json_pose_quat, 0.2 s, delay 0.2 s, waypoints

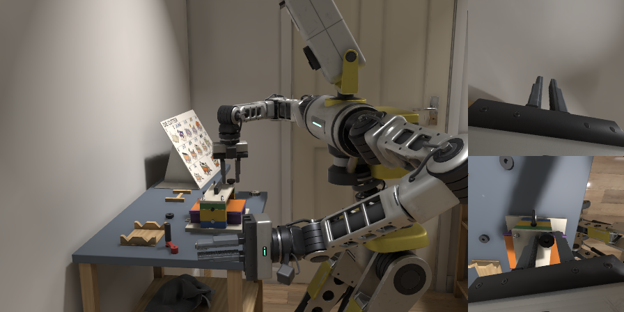R 309 -303 117, 0 0 -100, -100 -1 0, 33. L 429 369 169, 100 0 0, 0 0 100, 13. Base. Camera 457 1155 511, -11 -97 -21, -99 11 -2
{"right": {"position": [0.309, -0.303, 0.117], "rotation": [0.000, -0.711, 0.703, 0.001], "gripper": 0.033}, "left": {"position": [0.429, 0.369, 0.169], "rotation": [0.499, 0.499, 0.501, 0.501], "gripper": 0.013}, "base": [0.000, 0.000, 0.000]}

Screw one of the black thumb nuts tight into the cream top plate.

{"right": {"position": [0.310, -0.302, 0.117], "rotation": [0.000, -0.870, 0.493, -0.001], "gripper": 0.032}}
